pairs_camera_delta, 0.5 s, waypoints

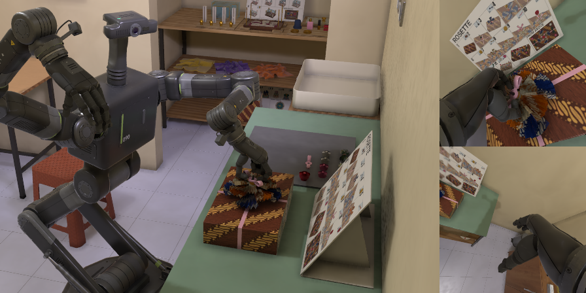R -296 -64 1219, -1 89 45, 87 23 -43, 96, tips 15 -12 123, 21 106 124, 4 106 125, -13 107 122, -28 104 102. L 102 105 1678, -2 89 45, -98 -11 18, 16, tips 16 -24 106, 17 -67 108, 7 -44 68, -10 -41 61, -22 -40 55. Base. Camera 977, 1 -89 -45

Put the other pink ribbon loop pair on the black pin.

R: position x=+0 y=+0 z=+0 rotation rx=-0.1 ry=+0.0 rz=+0.0 | L: position x=+1 y=-14 z=-7 grip=+1 thumb thumb_x=+0 thumb_y=+1 thumb_z=+0 index index_x=-1 index_y=-2 index_z=+0 middle middle_x=+0 middle_y=+0 middle_z=+5 ring ring_x=+0 ring_y=+1 ring_z=+4 little little_x=+0 little_y=+1 little_z=+4 | base forward=+0 left=+0 turn_left=+0.0
